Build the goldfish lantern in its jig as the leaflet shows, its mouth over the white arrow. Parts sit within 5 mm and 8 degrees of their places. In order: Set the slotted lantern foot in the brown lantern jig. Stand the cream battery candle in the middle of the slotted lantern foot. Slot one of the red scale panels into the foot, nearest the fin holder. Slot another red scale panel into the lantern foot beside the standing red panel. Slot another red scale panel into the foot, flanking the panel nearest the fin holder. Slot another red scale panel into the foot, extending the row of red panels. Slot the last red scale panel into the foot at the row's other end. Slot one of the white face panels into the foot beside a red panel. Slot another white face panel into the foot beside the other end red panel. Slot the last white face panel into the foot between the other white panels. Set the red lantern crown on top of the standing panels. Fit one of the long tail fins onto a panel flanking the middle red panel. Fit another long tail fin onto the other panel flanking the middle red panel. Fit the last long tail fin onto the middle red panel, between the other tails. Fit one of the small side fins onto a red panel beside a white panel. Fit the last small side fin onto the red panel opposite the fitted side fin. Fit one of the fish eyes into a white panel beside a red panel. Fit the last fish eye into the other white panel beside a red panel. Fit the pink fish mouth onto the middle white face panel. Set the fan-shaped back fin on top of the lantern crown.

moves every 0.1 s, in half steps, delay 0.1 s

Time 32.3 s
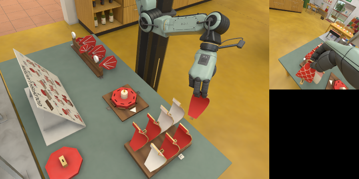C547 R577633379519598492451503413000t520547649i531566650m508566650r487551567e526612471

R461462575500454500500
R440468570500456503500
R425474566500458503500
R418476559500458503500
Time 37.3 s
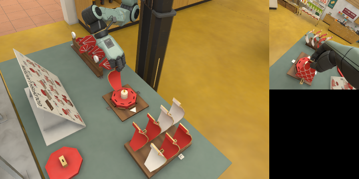C547 R490653429513599508559499419000t519547649i530566650m508566650r487551567e501623518

R500506500499500501500
hold
hold
hold
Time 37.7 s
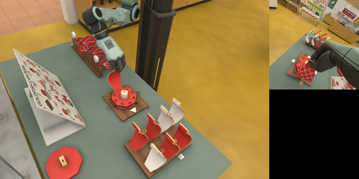C547 R490654429512599507559499419001t519546649i530566650m508566650r487551567e501623518

R500500500t501506498i500497499m500497498
Rt500499500i500499500m500499500
Ri500501500m500501500
hold
R500502500t500500499i500501500m500502500
Rt500499500i500502500
Rt500495500i500506500m500505500r500500501
Rt500494500r500498506
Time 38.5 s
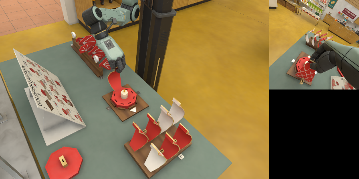C547 R490654429512599507559499419004t519544648i530568650m508569650r487551567e501623518

Rt500496500i500503500r500497508
Rr500497508
Rr500499506
R500496500r500500504
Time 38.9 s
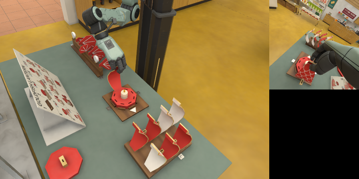C547 R490654429512599507559499419014t519539649i530573650m508573650r487548575e501623518

R500480500
R503460497
R516450476500508500500r500500501
R530448454499518501500
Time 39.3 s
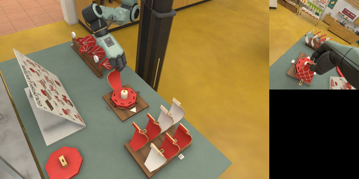C547 R490650429512599507559499419015t519539649i530573650m508573650r487548579e500623517

R543454432497526503500
R550464420496530504500
R553472414496534504500
R554478413496536504500
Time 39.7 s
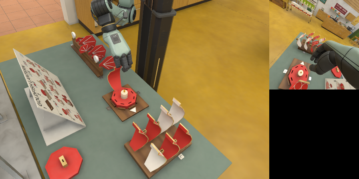C547 R499640415510599504543499410014t519539649i530573650m508573650r487548580e496623511

R554484410497536503500
R556490408497538503500
R557496410497540503500
R557498413497542503500
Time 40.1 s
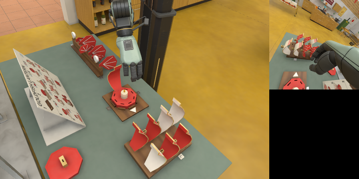C547 R511636395508600501517499401014t519539649i530573650m508573650r487548580e495623498

R558494414499544504500
R560492416499544504500
R566490416500546506500
R568490418501548507500
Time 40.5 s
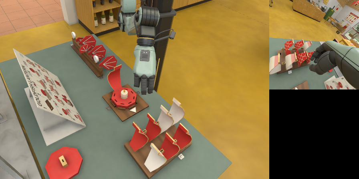C547 R523635376505600499484499401014t519539649i530573650m508573650r487548580e502620480

R567488425501546507500
R564490434501542507500
R563496447500540506500
R562502455499538504500
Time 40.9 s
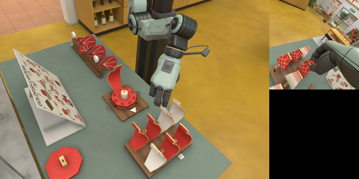C547 R540633358500600500448500415014t519539649i530573650m508573650r487548580e520607456

R560508461497534503500
R555516468496530501500
R554526475496528501500
R545538480494524503500
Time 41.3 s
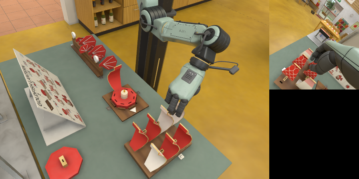C547 R553636350497600499428497431014t519539649i530573650m508573650r487548580e531595446

R537544486494518503500
R521542493497510500500
R506532497
R497518500
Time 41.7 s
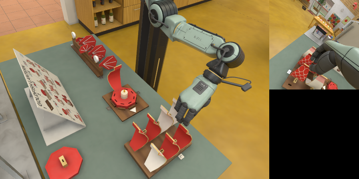C547 R560645347495600497420494440014t519539649i530573650m508573650r487548580e537589442

R496506501
hold
R500500500
hold
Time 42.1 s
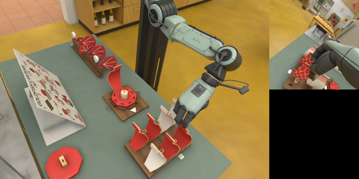C547 R559646347496600497420495440014t519539649i530573650m508573650r487548580e536589443

hold
hold
hold
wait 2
R497514500
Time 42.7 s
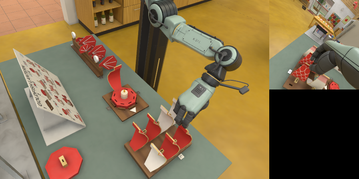C547 R559646347496600497420495440014t519539649i530573650m508573650r487548580e536589443

R496530499
R496538499
R499536499t500502500i500499500m500498500
R499528499501500499500t500505500i500496500m500495500
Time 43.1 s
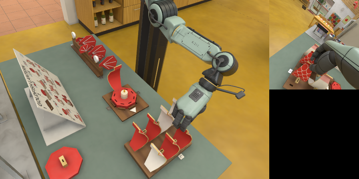C547 R558654346496600497420495440014t519539649i530572650m508572650r487548580e536589442

R499516499m500495500
R499508499t500505500i500496500m500495500
R496504499500500497500t500504500i500496500m500495500
R494502497501500496500t500504500i500496500m500494500
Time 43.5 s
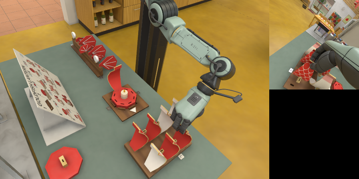C547 R558656346496600498420496440004t519544649i530568650m508567650r487548580e536588441

R493502496504500496500t500499500i500495500m500500499
Rt500503499i500499500m500498499
Rt501509497i500499499m499496498r500500499
Rt502513496i499498498m499494498r500500496
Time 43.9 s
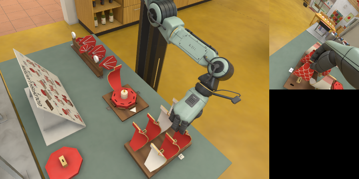C547 R557657345499600499420499440002t519544649i531565650m508565650r487548580e535588440

Rt502514496i499495498m499494497
R500498500t501512496r500500496
R500486500r500500497
R500472500r500500497
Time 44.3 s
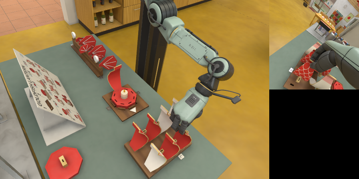C547 R557656345499600500420499440000t519546649i531566650m508565650r487548575e535588440

R500464500r500501497
R503462506499498499500
R517452517499492496500r500501497
R534440531501486493500
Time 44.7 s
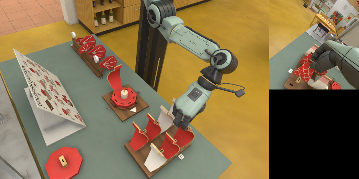C547 R558648346500600499421499439000t519546649i531566650m508565650r487549571e534589442

R544432544504482493500r500501497
R549436558506478492500
R549444572509472492500
R543456584513466493500r500502499
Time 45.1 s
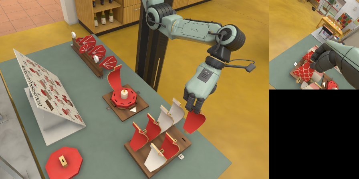C547 R568634357506600501431505428000t519546649i531566650m508565650r487550568e534595449

R531474594514460497500
R516494602511456500500
R494516602504458501500
R474530596499460501500
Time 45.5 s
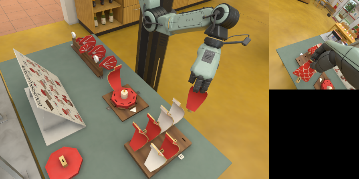C547 R573630381505599510460511409000t519546649i531566650m508565650r487552567e529608465

R454536585496466501500
R442538575493472501500
R430536569493478501500
R420530567493482499500
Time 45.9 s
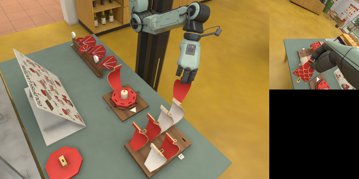C547 R562637396502600506479506402000t519546649i531566650m508565650r487552567e517617480

R415524567494488500500
R412520567494492500500
R412516565496496501500
R411512563497498503500
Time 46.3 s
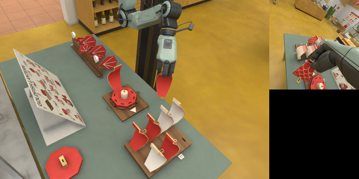C547 R543642411503600501488501401000t519546649i531566650m508565650r487552567e499623501

R411510560497498503500
R411508560497500503500
R409506559497502503500i498494498
R406504559497502503500
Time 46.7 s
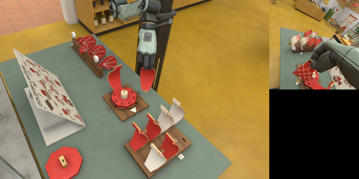C547 R523644424501600498489498401000t519546649i531566650m508565650r487552567e486622523

R413504555
R421506548499504501500
R436506532499504504500
R458508508
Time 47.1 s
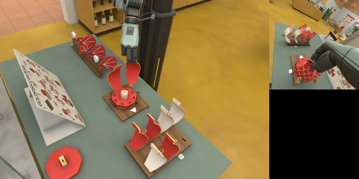C547 R505645435501600496487497401000t519546649i530566650m508565650r487552567e484615546

R479508493
R492508491
R499504499500502500500
hold
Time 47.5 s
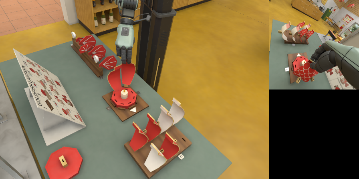C547 R501646435500600496486496401000t519546649i530566650m508565650r487552567e488614550

hold
R500500500
hold
hold
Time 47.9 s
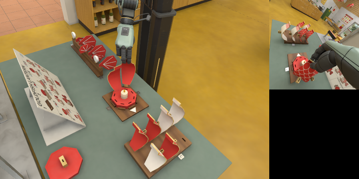C547 R501646435500600496486496401000t519546649i530566650m508565650r487552567e488614550

hold
R500500500
Rt500511496m500495498
R501502499
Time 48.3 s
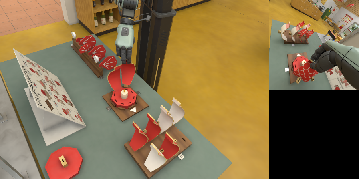C547 R501646435500600496486496401000t519546648i530566650m508565650r487552567e488614549

hold
R500500500
hold
R500500494500496500500
R499502487501494499500
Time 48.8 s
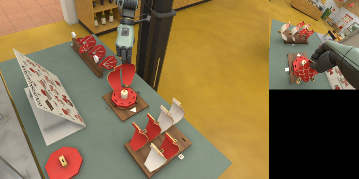C547 R501647435500600496486496401000t519546648i530565650m508565650r487552567e488614549

R497502483501494499500
R497502483
R499504490501498501500
hold
